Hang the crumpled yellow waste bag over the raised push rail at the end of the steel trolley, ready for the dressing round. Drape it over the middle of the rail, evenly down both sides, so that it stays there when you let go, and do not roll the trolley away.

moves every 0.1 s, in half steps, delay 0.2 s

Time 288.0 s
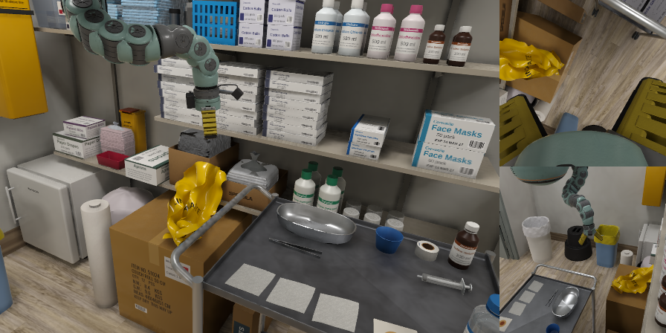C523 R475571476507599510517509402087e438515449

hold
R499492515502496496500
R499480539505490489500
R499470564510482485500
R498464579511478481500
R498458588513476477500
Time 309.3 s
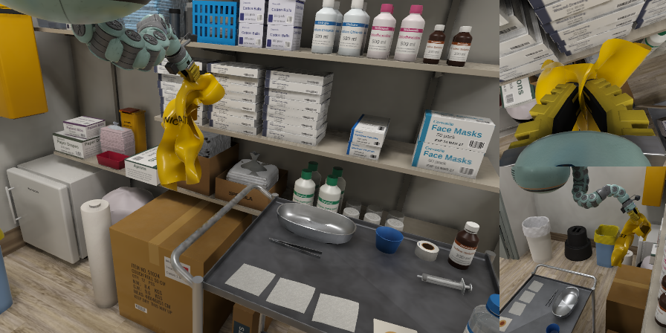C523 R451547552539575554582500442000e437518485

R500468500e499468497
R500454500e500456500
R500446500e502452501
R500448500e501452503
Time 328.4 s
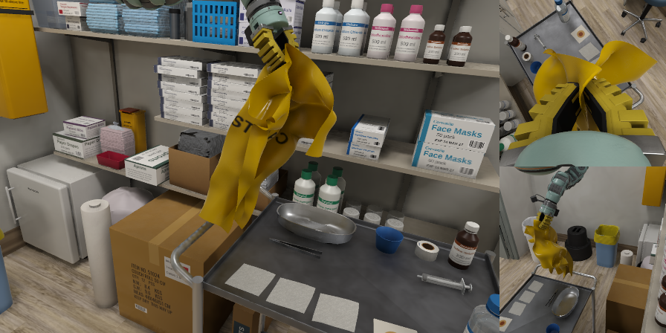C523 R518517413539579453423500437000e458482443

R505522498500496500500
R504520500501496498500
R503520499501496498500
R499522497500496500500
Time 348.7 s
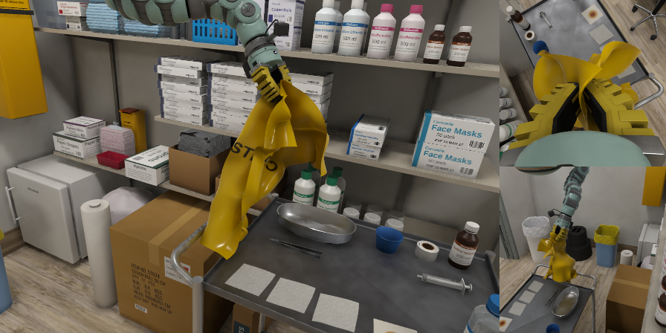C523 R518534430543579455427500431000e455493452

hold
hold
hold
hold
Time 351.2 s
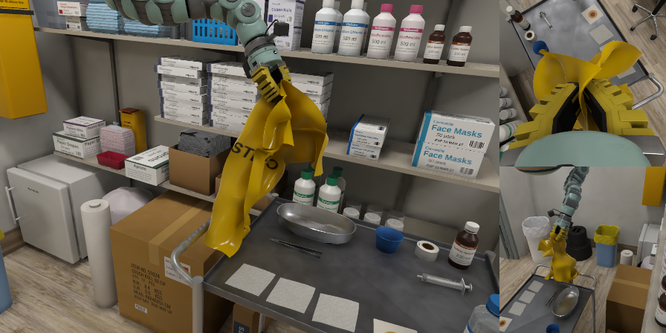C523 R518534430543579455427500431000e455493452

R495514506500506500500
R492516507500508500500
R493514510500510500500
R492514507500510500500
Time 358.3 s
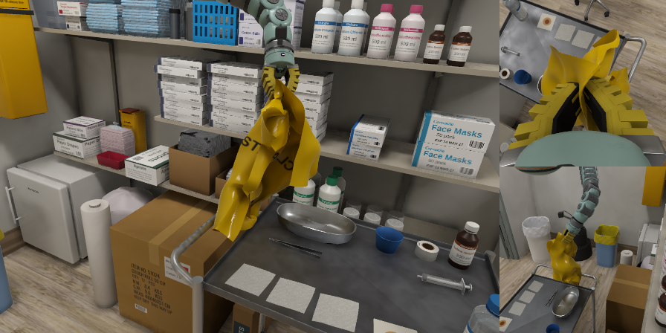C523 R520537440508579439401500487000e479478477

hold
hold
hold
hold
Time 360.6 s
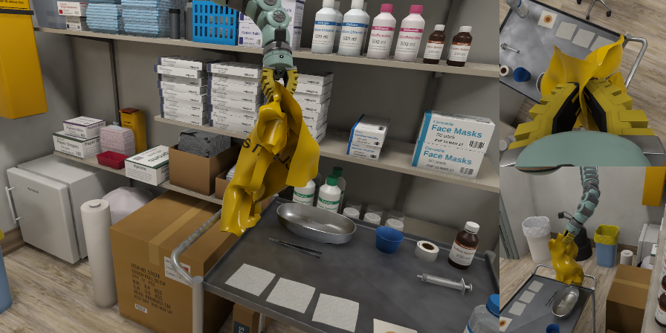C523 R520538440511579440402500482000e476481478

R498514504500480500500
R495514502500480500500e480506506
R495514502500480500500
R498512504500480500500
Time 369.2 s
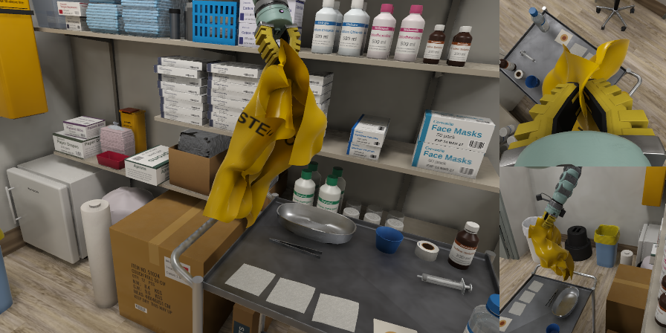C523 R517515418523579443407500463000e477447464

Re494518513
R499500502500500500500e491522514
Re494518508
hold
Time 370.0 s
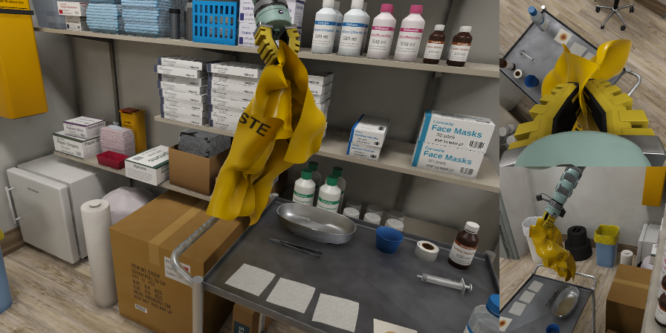C523 R517515418523579443407500463000e474453467

Re487534500
Re476552500
Re476550491
Re484536483
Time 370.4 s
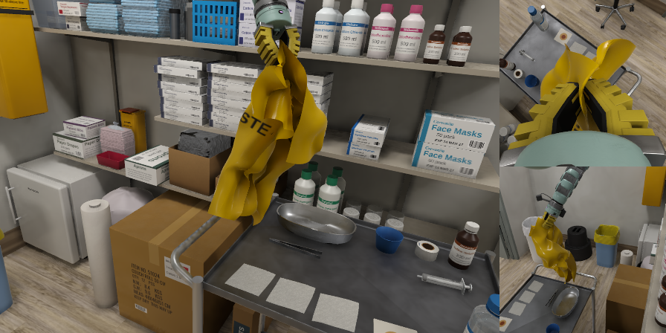C523 R517515418523579443407500463000e471460468

Re481536480
R501500498e482532474
Re486530469
Re485528466
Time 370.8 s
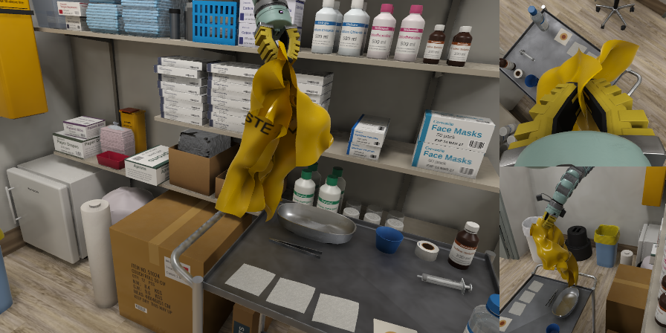C523 R517515418523579443407500463000e467467464

Re489528466
R500500496e496522471
Re501514483
hold
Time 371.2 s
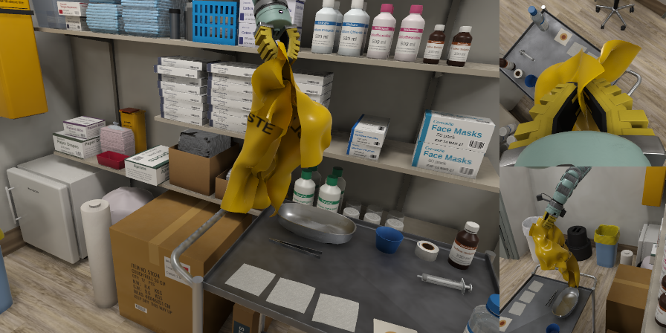C523 R517515419523579443407500463000e465473457

hold
R500498500
hold
hold
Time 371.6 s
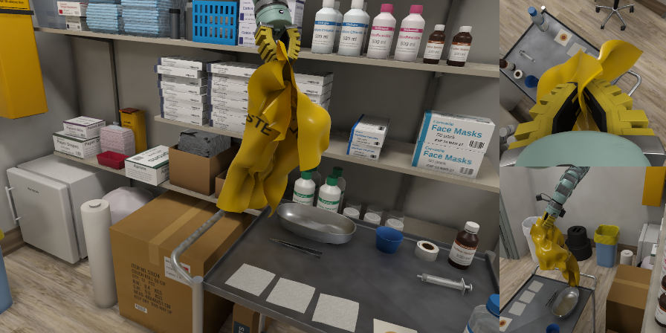C523 R517515418523579443407500463000e465473457

hold
hold
hold
hold
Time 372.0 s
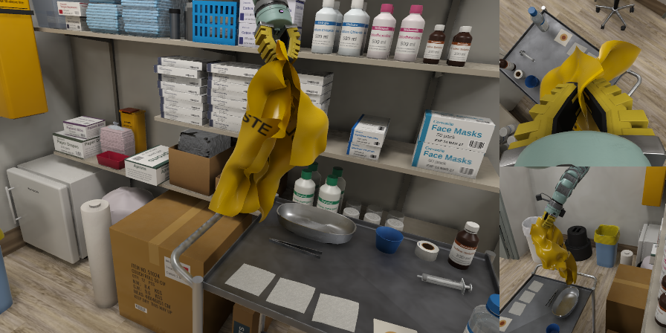C523 R517515418523579443407500463000e465473456

hold
hold
hold
hold
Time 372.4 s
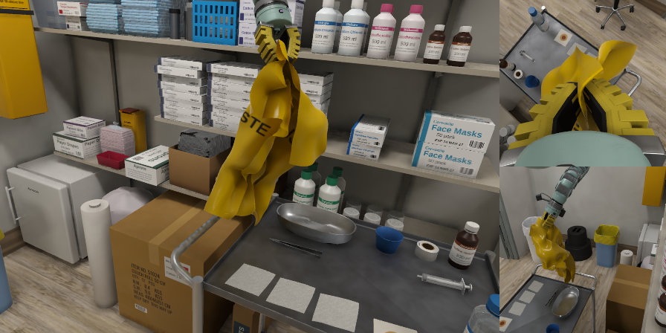C523 R517515418523579443407500463000e465473456

hold
hold
hold
hold
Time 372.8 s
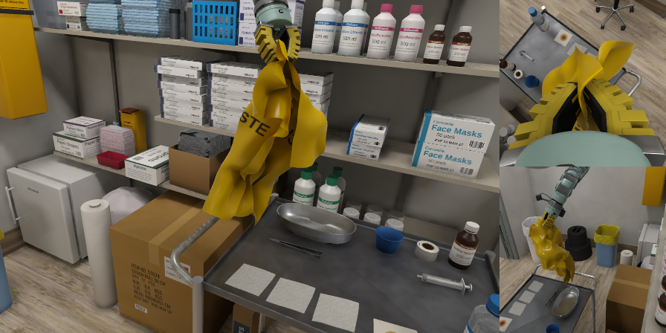C523 R517515418523579443407500463000e465473456

hold
hold
hold
hold
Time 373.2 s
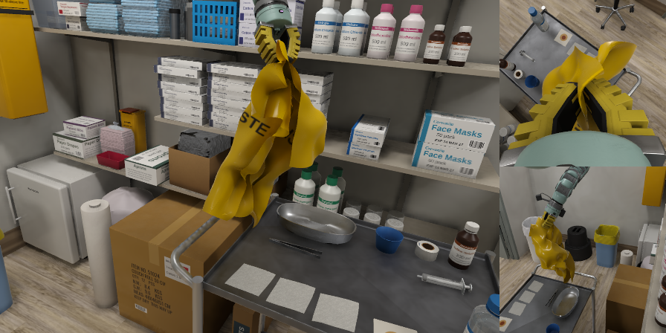C523 R517515418523579443407500463000e465473456

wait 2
R497496501
R496490503
R493486501
R490486502
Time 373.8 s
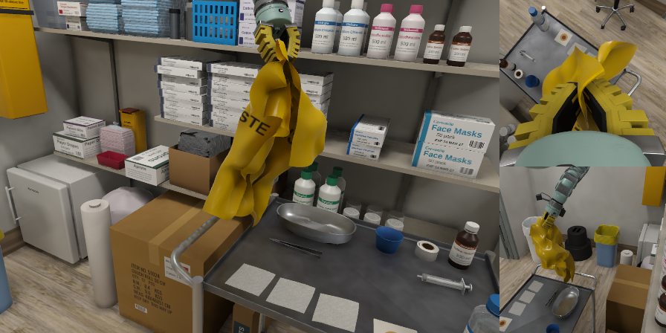C523 R517514419523579443407500463000e464473456

R488494503
R487508505499498502500
R491516505
R498518504500498500500
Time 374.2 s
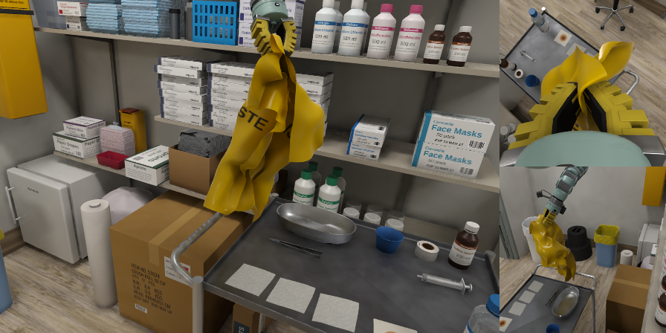C523 R514513419523579443407500463000e462474453

R500520500500498500500
R501520498
R503520499500498500500
R503520499
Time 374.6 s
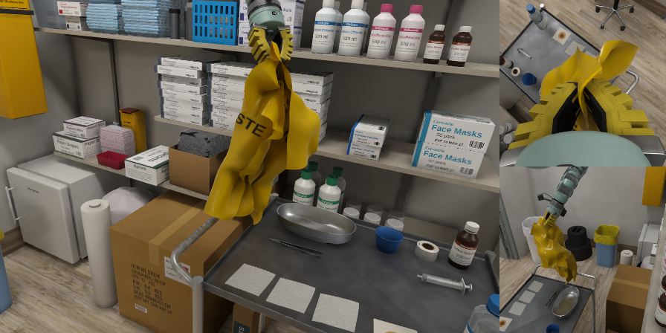C523 R514517419523579443408500461000e461476454

R503518499
R502514501
R501508503
hold
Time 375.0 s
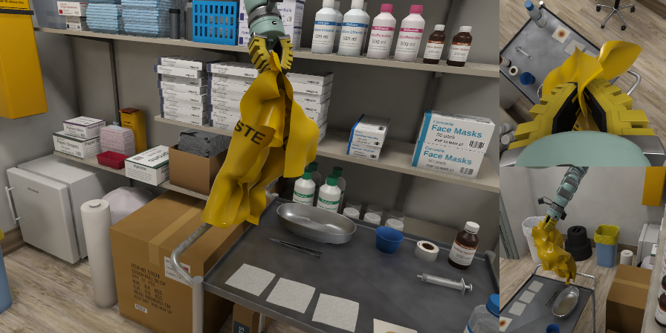C523 R514521419524579443408500461000e462477455

hold
hold
hold
hold
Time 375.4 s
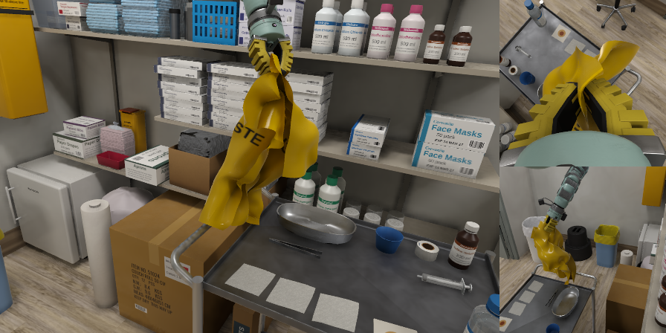C523 R514521419524579443408500461000e461478455

hold
hold
hold
hold
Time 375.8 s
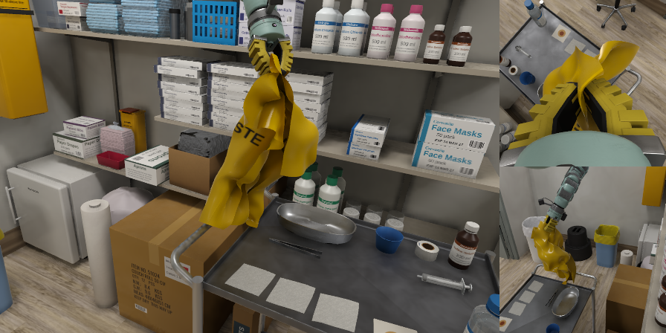C523 R514521419524579443408500461000e461478455

hold
hold
hold
hold
hold
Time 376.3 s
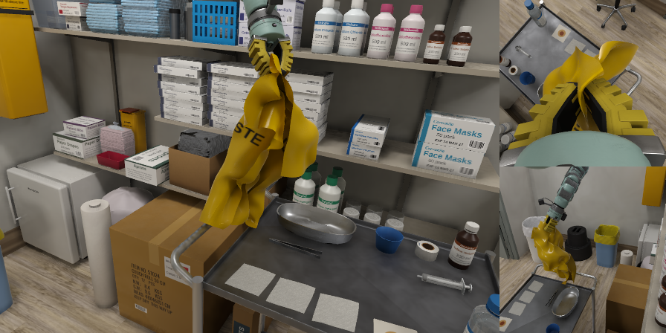C523 R514521419524579443408500461000e461478455

hold
R500492500
R500486500
R498480499
R496478498500502500500
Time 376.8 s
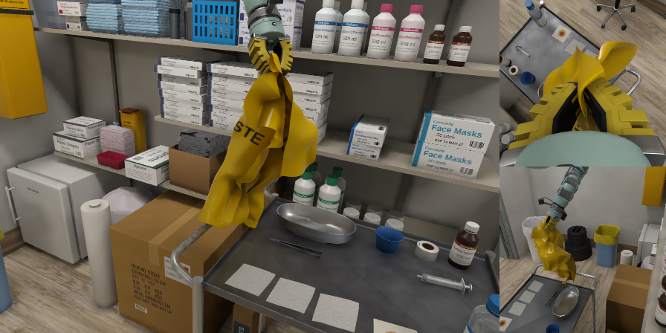C523 R514520420524579443408500461000e461477455

R496476498500504500500
R498476499
R494478504503504499500
R487484505
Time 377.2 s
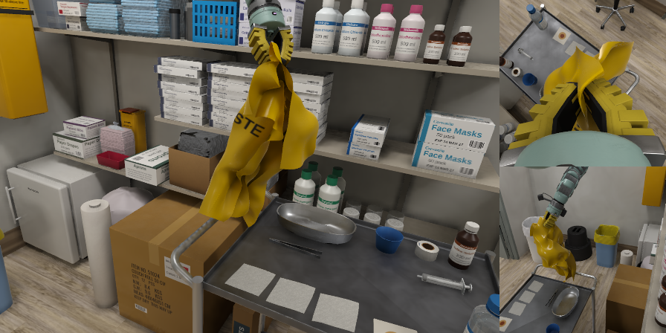C523 R514515420524579443407500462000e461475453

R483494508500502500500
R482504505499504502500
R487512505
R493520501
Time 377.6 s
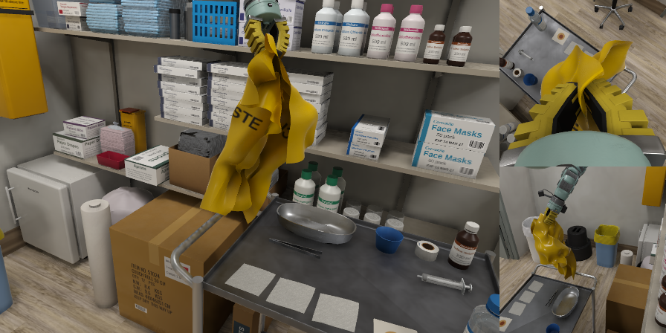C523 R511513421522579443407500464000e459475451

R497522501
R499518502
R499510502
hold
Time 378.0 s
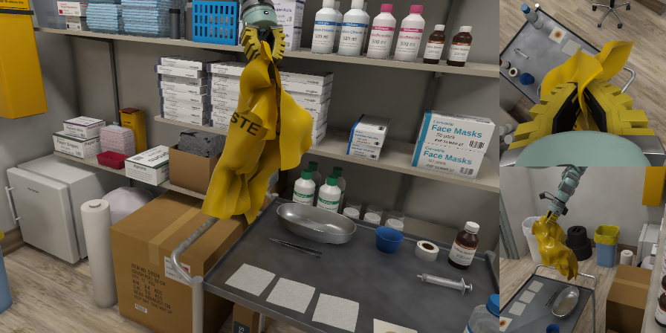C523 R510517421522579443406500465000e458477452

hold
hold
hold
hold
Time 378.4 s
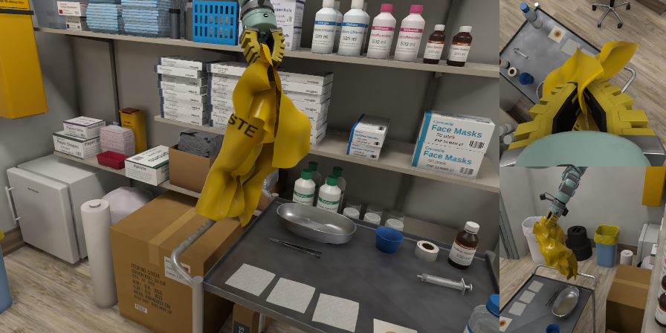C523 R510517421522579443406500465000e458477452

hold
hold
hold
hold
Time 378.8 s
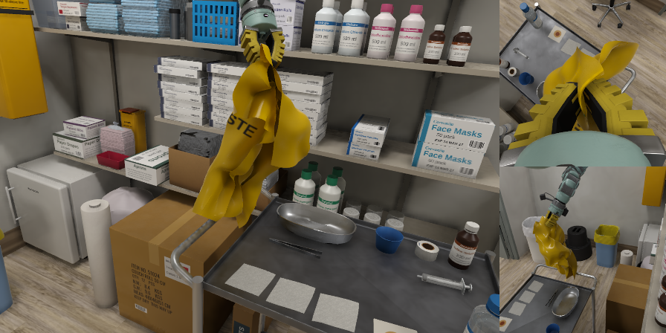C523 R510517421522579443406500465000e458477452

hold
hold
hold
hold
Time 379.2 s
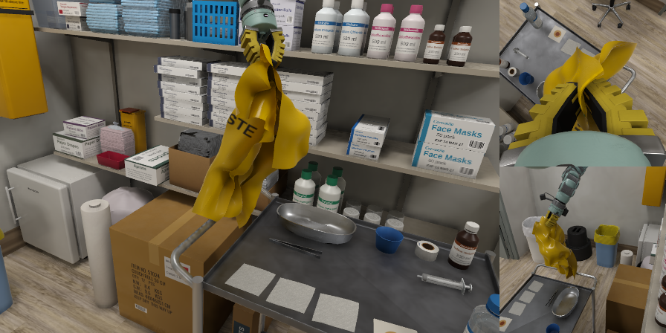C523 R510517421522579443406500465000e458477452

hold
hold
hold
hold
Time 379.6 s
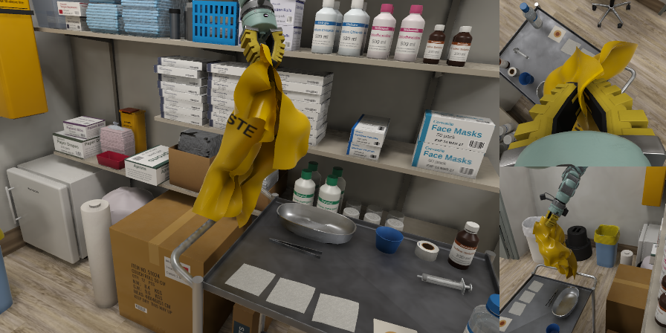C523 R510517421522579443406500465000e458477452

hold
hold
hold
hold
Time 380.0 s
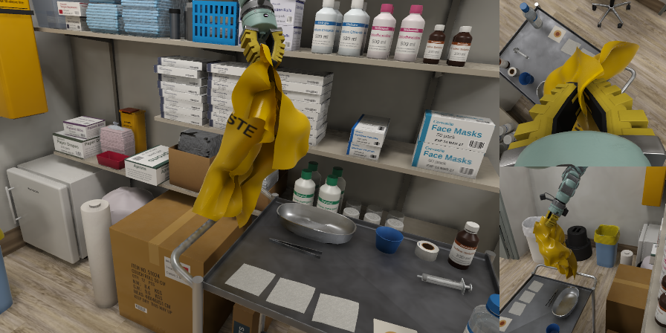C523 R510517421522579443406500465000e458477452

hold
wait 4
R504502497
R510504494
R514504493
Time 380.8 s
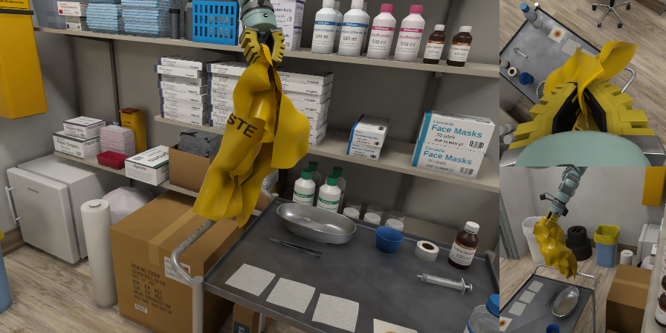C523 R510517421522579443406500465000e458477452

R514506493
R512508493498498499500
R509512491498496499500
R504514491500494500500
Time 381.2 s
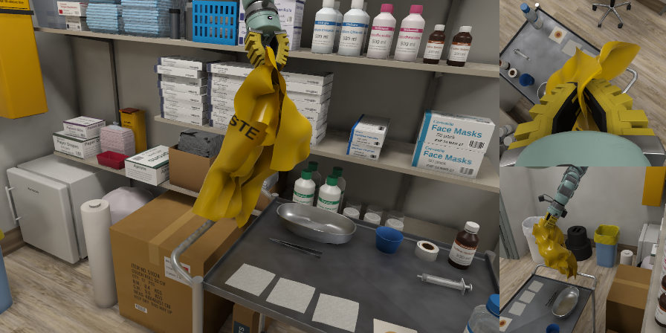C523 R513519420522579443406500465000e461477454

R503512493500492500500
R503508493498488499500
R501504494498486499500
R500502496500484500500
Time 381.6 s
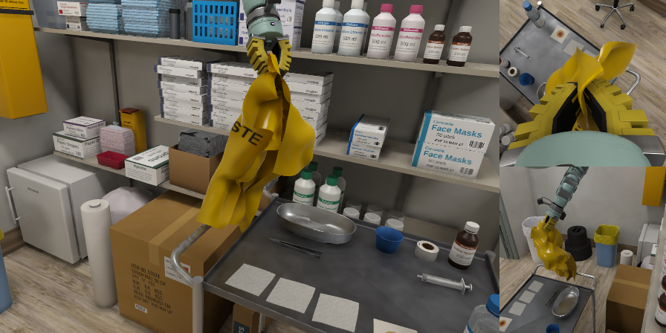C523 R514521418524579444408500460000e460478453

R500502496501484498500
R500504496501484498500
R500504496500486500500
R499504497500486500500
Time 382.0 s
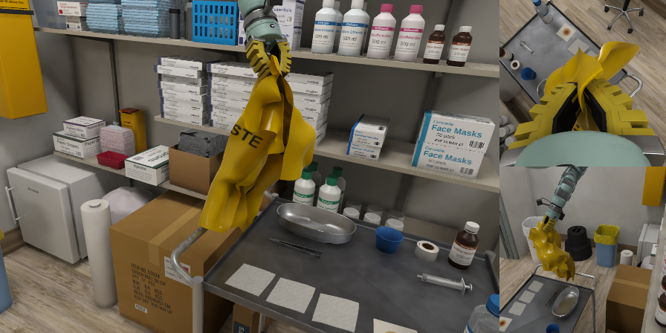C523 R514522417531578446413500450000e456479449

R498506499500486500500
R498510499500490500500
R501510498500494500500
R501506498
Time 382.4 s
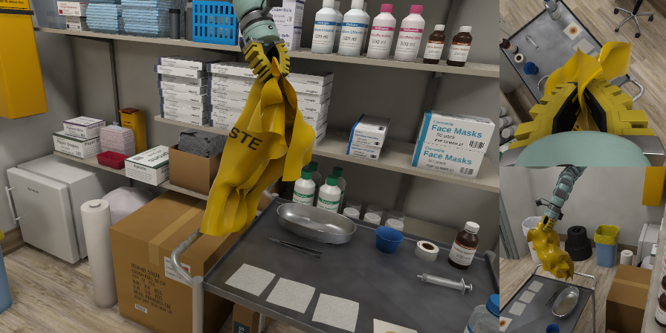C523 R513523417536578450419500442000e454480446

hold
hold
hold
hold
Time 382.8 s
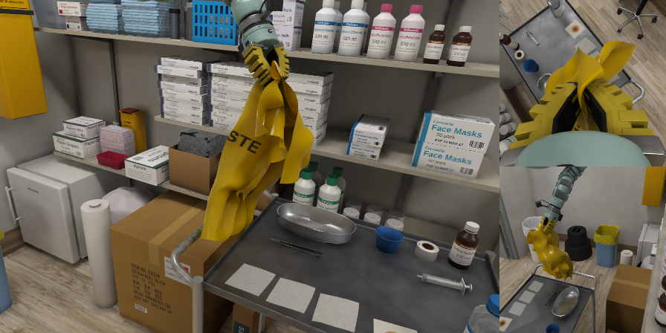C523 R513524416537578450420500440000e453481446

hold
hold
hold
hold
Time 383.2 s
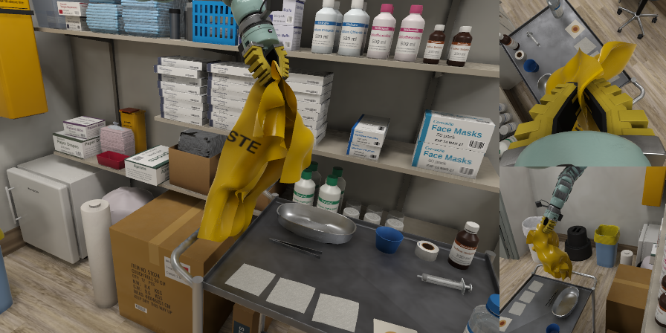C523 R513524416537578450420500440000e453481446

hold
hold
hold
hold
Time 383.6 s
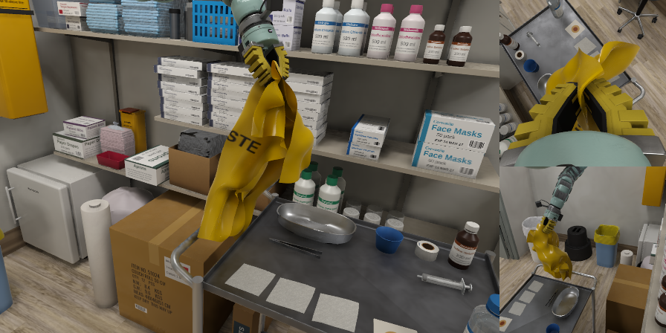C523 R513524416537578450420500440000e453481446

hold
hold
hold
hold
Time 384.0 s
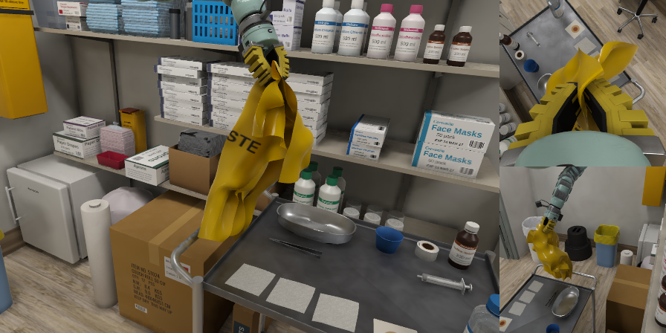C523 R513524416537578450420500440000e453481446

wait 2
R499506502502500501500
R499510502
R496512505500504500500
R490510506500508500500
R489508510500510500500
R489506508500510500500
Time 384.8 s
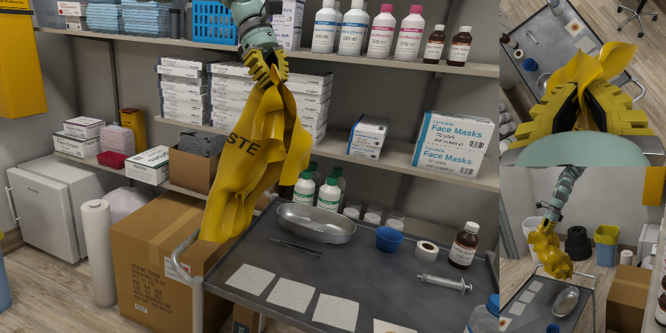C523 R513526417536579450419500442000e453482447

R491510509
R495514506499504502500
R497514505
R500512504500502500500
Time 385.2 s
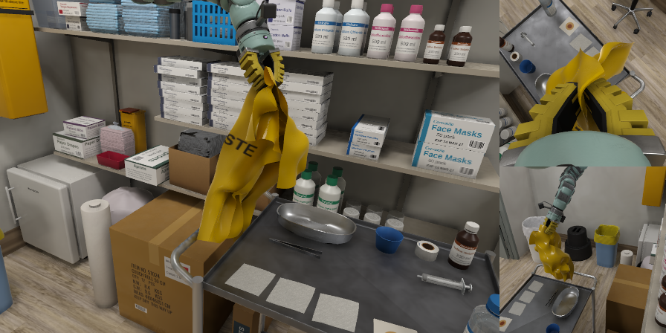C523 R511528419533579448416500446000e453483448

hold
R501502503
hold
hold
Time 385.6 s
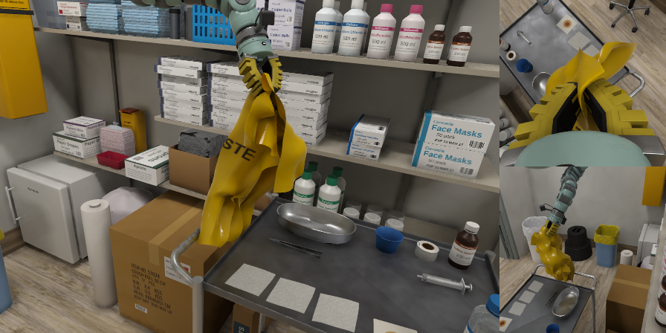C523 R511530420532579448415500447000e453484449

hold
hold
hold
hold
